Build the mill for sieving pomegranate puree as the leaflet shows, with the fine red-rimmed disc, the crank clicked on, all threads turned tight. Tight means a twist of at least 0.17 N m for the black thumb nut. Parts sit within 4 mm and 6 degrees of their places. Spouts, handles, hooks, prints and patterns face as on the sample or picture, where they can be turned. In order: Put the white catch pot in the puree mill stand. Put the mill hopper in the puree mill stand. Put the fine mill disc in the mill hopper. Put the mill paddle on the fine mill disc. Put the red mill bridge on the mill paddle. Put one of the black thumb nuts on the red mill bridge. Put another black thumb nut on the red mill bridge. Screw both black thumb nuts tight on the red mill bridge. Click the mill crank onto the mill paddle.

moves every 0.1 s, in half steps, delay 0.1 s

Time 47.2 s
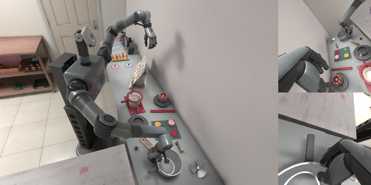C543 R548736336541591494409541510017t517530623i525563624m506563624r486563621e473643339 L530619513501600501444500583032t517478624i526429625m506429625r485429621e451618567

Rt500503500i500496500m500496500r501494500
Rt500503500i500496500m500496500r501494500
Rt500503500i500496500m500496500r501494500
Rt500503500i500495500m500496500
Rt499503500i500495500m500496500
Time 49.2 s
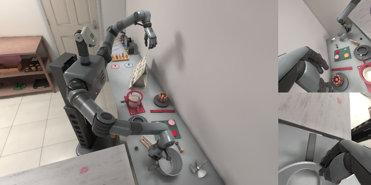C543 R549725336540591494409541510000t516539623i524552624m506553624r487547620e472638338 L530619513501600501445500583032t517478624i526429625m506429625r485429621e451618567

R500486500
hold
hold
hold
R492482515
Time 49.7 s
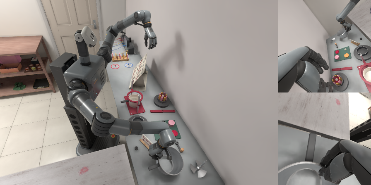C543 R549723336540591494409540510000t517538623i524552624m506553624r487547620e471636338 L530619513501600501444500583032t517478624i526429625m506429625r485429621e451618567

R486464531498500496500
R479446548
R471436563498502496500
R468436573498502496500e477456491
R467442577498500496500e482460496
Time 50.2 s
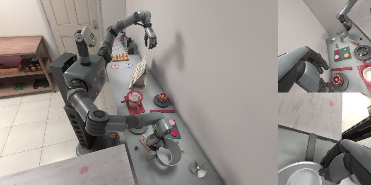C543 R544712348542590493410543511000t517538623i524552624m506553624r487547620e466630335 L530619513501600501445500583032t517478624i526429625m506429625r485429621e451618567

R467452581498500496500e486468498
R464458585e490474501
R464460587498502498500e495476506
R464458587498502496500e499476508
R464458587e501476510
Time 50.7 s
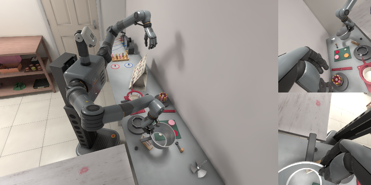C543 R535699370544589491411545511000t517538623i524552624m506553624r487547620e463621335 L530619513501600501445500583032t517478624i526429625m506429625r485429621e451618567

R464458587500502496500e505476513
R464460585498502496500e510478517
R464460585e514476522
R462460586e515476524
R464458585498500496500e517476528
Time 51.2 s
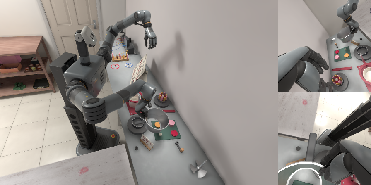C543 R525689394546588489413547511000t517538623i524552624m506553624r487547620e464614339 L530619513501600501445500583032t517478624i526429625m506429625r485429621e451618567

R464460585e519474532
R464460587498502496500e520472536
R464458587e522472541
R464460585500500496500e521472545
R464460585498500496500e521472549
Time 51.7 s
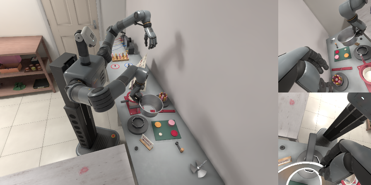C543 R516678417548587488414549511000t517538623i524552624m506553624r487547620e470607349 L530619513501600501445500583032t517478624i526429625m506429625r485429621e451618567

R464460585498502496500e520472555
R462462586e520472559
R462468586498500496500e519474563
R462480588e518478568
R462492590500502496500e518482574
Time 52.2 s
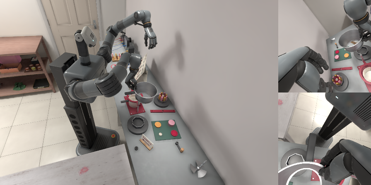C543 R506669441550585486415552511000t517538623i524552624m506553624r487547620e476600365 L530619513501600501445500583032t517478624i526429625m506429625r485429621e451618567

R461502592500502496500e517488578
R462510590498500496500e517492584
R462516590498500496500t507537479i498478488m500490495r500499500e512494586
R464520589e507498585
R467538575498502496500e505508579
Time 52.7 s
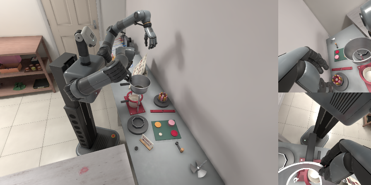C543 R496671466552584485416554512000t517538623i524552624m506553624r487547621e481597387 L530619513501600501445500583032t517478624i526429625m506429625r485429621e451617567

R473560559499502494500e506516569
R483578540e508522555
R489590525500500496500e511528546
R492594515500500496500e509530541
R494590513500500496500e508530539
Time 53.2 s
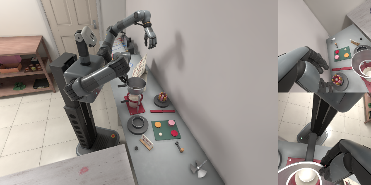C543 R490691480554583483418556512000t517538623i524552624m506553624r487547621e483603406 L530619513501600501444500583032t517478624i526429625m506429625r485429621e451618567

R497564508e505522527
R498536502e502512514
R498514498e502504504
R498506496e500502502
Re498498502
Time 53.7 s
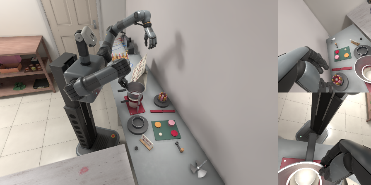C543 R489704481554582483418556513000t517538623i524552624m506553624r487547621e485608412 L530619513501600500444500583032t517478624i526429625m506429625r485429621e451618567

hold
hold
R498498502498500498500
hold
hold
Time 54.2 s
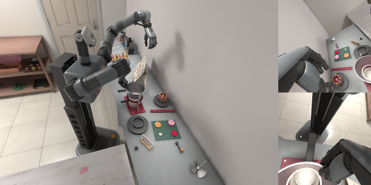C543 R489704481554582483418556512000t517538623i524552624m506553624r487547621e485608412 L530619513501600500445500583032t517478624i526429625m506429625r485429621e451618567

R500500498499500494500
R498502496499500490500e502504500
R496506498498498486500
R496510498498498486500e499504508
R496512500499500488500e503510506
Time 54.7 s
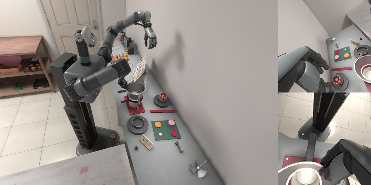C543 R489705481560578482422562511000t517538623i524552624m506553624r487548621e485609413 L530619513501600501445500583032t517478624i526429625m506429625r485429621e451618567

R494514499499500492500e506514505
R496514500499500494500e506516505
R496514500499500494500e506516505
R494508499e502508504
R492502501e500502504
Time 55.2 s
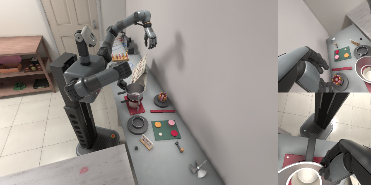C543 R488709481564575482426566511000t517538623i524552624m506553624r487548621e487613414 L530619513501600501444500583032t517478624i526429625m506429625r485429621e451618567

R490498503500500500500e500502504
R492498501500500502500
R498498498501500506500
R506496497503500510500
R510498497503500510500e508508485
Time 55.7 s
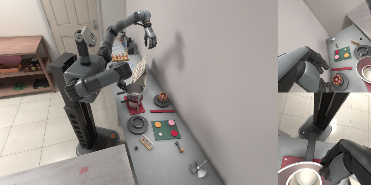C543 R487710481561577483423563511000t517538623i524552624m506553624r487548621e487615413 L530619513501600500444500583032t517478624i526429625m506429625r485429621e451618567

R510498497501500508500e505506489
R506498499501500506500e505508491
R506498501500500504500e503504494
hold
hold
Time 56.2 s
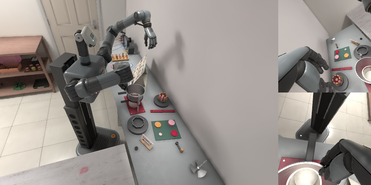C543 R490710481555582484418557512000t517538623i524552624m506553624r487548621e489617410 L530619513501600501444500583032t517478624i526429625m506429625r485429621e451618567

hold
R500500498500500500500t505529487i499483492m500492497r500499500
Rt502510497i500494498m500497499r500499500
Rt500499500i500501500m500501500r500501500
Rt500499500i500501500m500502500
Rt500499500i500502500m500502500r500502500
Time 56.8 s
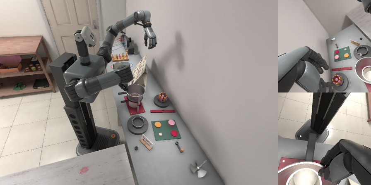C543 R490710480554583484418556512000t517537623i524553625m506554624r487548621e489618409 L530619513501600501444500583032t517478624i526429625m506429625r485429621e450618567

Rt500498500i500502500m500502500r500503500
Rt500495500i501506500m500506500r500504499
Rt500494500i501510499m500509500r499510500
Ri501508499r499514500
R498500500i500504500m500503500r499509500
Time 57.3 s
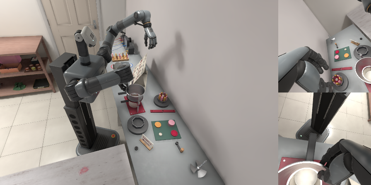C543 R490710480555582484418557512015t517531623i525562624m506563624r487556621e489618410 L530619513501600501444500583032t517478624i526429625m506429625r485429621e450618567

R498498500r500505500
R494492501r500502500
R490486503i500499500
R485478504
R481468504
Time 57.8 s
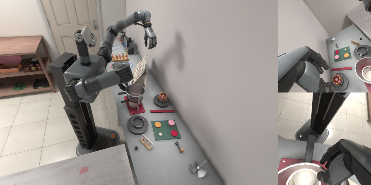C543 R488708481554582484418556512018t517530623i525564624m506564624r486564621e489617410 L530619513501600501445500583032t517478624i526429625m506429625r485429621e451618567

R485458504e492476495
R494454501e493476493
R498468500
hold
R500500500
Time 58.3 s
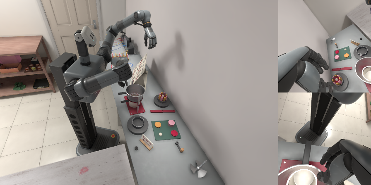C543 R486699481555582484418557512018t517530623i525564624m506564624r486564621e488612408 L530619513501600501445500583032t517478624i526429625m506429625r485429621e450617567

hold
B500500501
B502500508
B505500520
B509500536
